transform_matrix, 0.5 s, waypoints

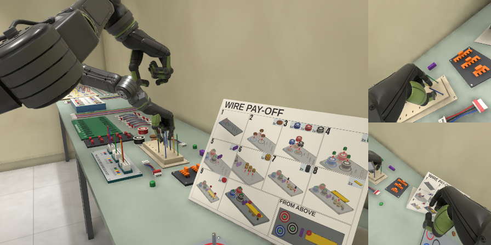R 503 -195 326, 0 0 -100, 100 0 0, 7, tips 17 31 107, 18 62 108, 7 44 74, -10 40 66, -21 39 60. L 645 102 102, 5 -2 -100, -100 2 -5, 7, tips 15 -31 125, 15 -62 126, 7 -44 74, -10 -40 66, -21 -39 59. Base. Camera 240 -896 424, 42 87 -24, 89 -45 -5
right matrix: 0.004 1.000 0.003 0.503 1.000 -0.004 0.000 -0.195 0.000 0.003 -1.000 0.326; gripper: 0.007; thumb: 0.017 0.031 0.107; index: 0.018 0.062 0.108; middle: 0.007 0.044 0.074; ring: -0.010 0.040 0.066; little: -0.021 0.039 0.060
left matrix: -0.022 -0.999 0.050 0.645 -0.999 0.021 -0.024 0.102 0.023 -0.050 -0.998 0.102; gripper: 0.007; thumb: 0.015 -0.031 0.125; index: 0.015 -0.062 0.126; middle: 0.007 -0.044 0.074; ring: -0.010 -0.040 0.066; little: -0.021 -0.039 0.059
base: 0.000 0.000 0.000

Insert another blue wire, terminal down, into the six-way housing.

right matrix: 0.003 1.000 0.004 0.502 1.000 -0.003 0.001 -0.195 0.001 0.004 -1.000 0.327; index: 0.017 0.062 0.108; middle: 0.007 0.044 0.073; little: -0.022 0.039 0.059
left matrix: -0.021 -0.999 0.050 0.644 -1.000 0.020 -0.024 0.102 0.023 -0.051 -0.998 0.102; gripper: 0.000; thumb: 0.015 -0.039 0.125; index: 0.017 -0.054 0.126
